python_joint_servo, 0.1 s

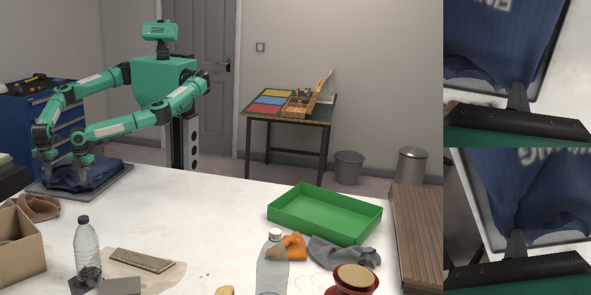R joints 80 19 -94 51 -92 79 -159, 764 -174 876, -2 1 -100, -21 98 1, 0. L joints 80 5 -95 50 -94 78 57, 737 17 878, 0 -1 -100, -20 98 -1, 0. Torso joints 674. Base. Camera 1966 1361 1687, -83 -43 -35, -46 89 2
right.servo_j([1.397, 0.324, -1.649, 0.897, -1.606, 1.371, -2.768])
right.gripper.move(0.000)
left.servo_j([1.395, 0.092, -1.657, 0.877, -1.636, 1.370, 1.003])
left.gripper.move(0.000)
torso.move(0.674)
base.move(0.000, 0.000, 0.000)

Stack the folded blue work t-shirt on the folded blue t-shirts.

right.servo_j([1.392, 0.321, -1.650, 0.891, -1.608, 1.365, -2.770])
left.servo_j([1.388, 0.088, -1.660, 0.871, -1.640, 1.361, 1.002])
